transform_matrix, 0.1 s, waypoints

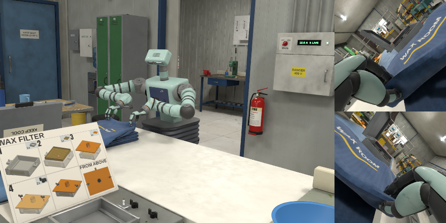R 498 -107 904, 42 0 -91, 91 1 42, 4, tips 13 31 104, 18 47 105, 3 48 104. L 500 126 903, 43 0 -90, -90 -1 -43, 4, tips 14 -31 104, 17 -48 105, 4 -48 105. Base. Camera 1838 1620 1386, -73 -66 -19, -67 74 3
right matrix: -0.010 0.906 0.424 0.498 1.000 0.010 0.003 -0.107 -0.001 0.424 -0.906 0.904; gripper: 0.004; thumb: 0.013 0.031 0.104; index: 0.018 0.047 0.105; middle: 0.003 0.048 0.104
left matrix: 0.010 -0.903 0.429 0.500 -1.000 -0.009 0.002 0.126 0.002 -0.429 -0.903 0.903; gripper: 0.004; thumb: 0.014 -0.031 0.104; index: 0.017 -0.048 0.105; middle: 0.004 -0.048 0.105
base: 0.000 0.000 0.000

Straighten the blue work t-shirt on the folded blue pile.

right matrix: -0.011 0.906 0.422 0.494 1.000 0.011 0.002 -0.108 -0.003 0.422 -0.907 0.902; gripper: 0.000; thumb: 0.015 0.049 0.097; index: 0.017 0.035 0.100; middle: 0.004 0.044 0.102
left matrix: 0.010 -0.904 0.428 0.496 -1.000 -0.010 0.003 0.126 0.002 -0.428 -0.904 0.901; gripper: 0.000; thumb: 0.015 -0.050 0.097; index: 0.017 -0.035 0.100; middle: 0.004 -0.043 0.102
